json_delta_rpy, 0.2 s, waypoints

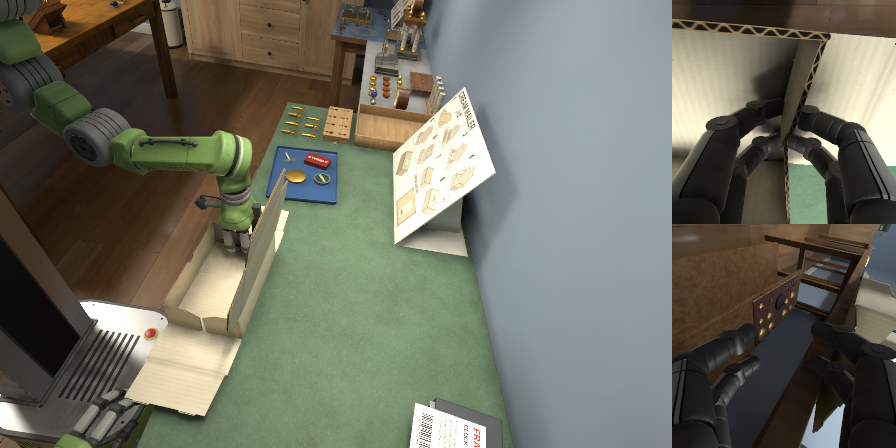R 427 -259 773, 30 85 -43, -13 48 87, 50, tips 18 -33 146, 18 33 147, -18 32 147, -18 -33 147. L 521 103 840, 6 0 -100, 2 100 0, 0, tips 18 6 145, 18 -5 145, -18 -3 144, -18 8 143. Base. Camera 716 -443 1495, 1 71 -70, 99 10 12

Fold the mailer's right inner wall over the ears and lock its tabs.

{"right": {"position": {"x": 1.1, "y": 4.5, "z": 45.4}, "rotation": {"roll": 0.2, "pitch": 0.1, "yaw": 0.1}, "grip": 0.38, "thumb": {"thumb_x": 0.0, "thumb_y": 1.0, "thumb_z": 0.0}, "index": {"index_x": 0.0, "index_y": -1.0, "index_z": 0.0}, "middle": {"middle_x": 0.0, "middle_y": 0.3, "middle_z": 0.0}, "ring": {"ring_x": 0.0, "ring_y": 0.2, "ring_z": 0.0}}, "left": {"position": {"x": -2.3, "y": 0.1, "z": -11.1}, "rotation": {"roll": 0.0, "pitch": 0.7, "yaw": 0.1}, "thumb": {"thumb_x": 1.0, "thumb_y": -30.0, "thumb_z": -20.4}, "index": {"index_x": 0.0, "index_y": 42.7, "index_z": -35.5}, "middle": {"middle_x": 0.0, "middle_y": 41.8, "middle_z": -34.7}, "ring": {"ring_x": 0.0, "ring_y": -41.3, "ring_z": -30.7}}}
